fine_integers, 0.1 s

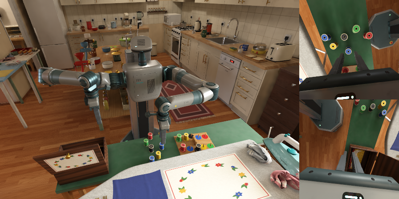R 454 -368 1036, 0 1 -100, 100 1 0, 20. L 563 -19 883, 0 1 -100, -99 13 0, 43. Base. Camera 1237 -274 1633, -81 22 -54, 28 96 -3
45449,-36761,103566,-22036,-22324,-167,1973,56334,-1882,88307,-20729,23579,94,4256,0,0,0

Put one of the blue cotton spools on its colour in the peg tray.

45469,-36755,103556,-22032,-22322,-167,1973,56424,-2556,86696,-20717,23574,13,4256,0,2,1
